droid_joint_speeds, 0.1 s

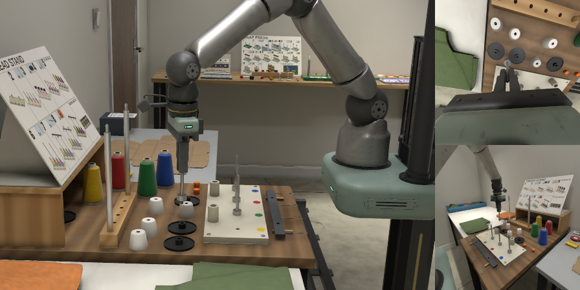R joints -22 36 13 87 -9 58 21, 528 300 974, 0 0 -100, 30 -95 0, 7. Torso joints 518. Camera 442 1478 1353, 1 -96 -27, -100 -1 2

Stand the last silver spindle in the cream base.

[0.27, -0.08, 0.43, 0.26, -0.29, -0.10, -1.65, 1.00, 0.000]
